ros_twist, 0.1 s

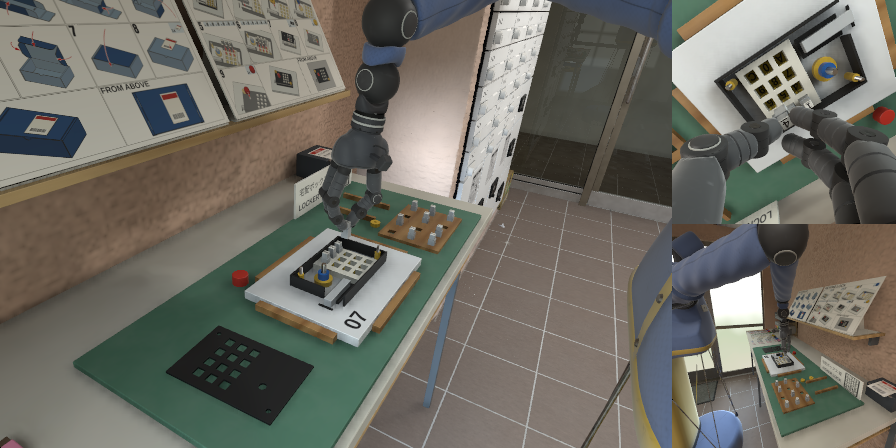R 635 -208 132, 10 9 -99, 57 81 14, 2, tips 0 -13 177, 15 14 179, -15 9 177. Base. Camera 289 493 522, 41 -79 -46, -87 -49 6

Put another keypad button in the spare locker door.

twist: {linear: {x: 0.001, y: 0.074, z: -0.098}, angular: {x: 0.06, y: 0.01, z: -0.01}}
gripper: {position: 0.000}
thumb: {thumb_x: 0.000, thumb_y: 0.000, thumb_z: 0.000}
index: {index_x: 0.000, index_y: 0.000, index_z: 0.000}
middle: {middle_x: 0.000, middle_y: 0.000, middle_z: 0.000}
cmd_vel: {linear: {x: 0.000, y: 0.000}, angular: {z: 0.00}}
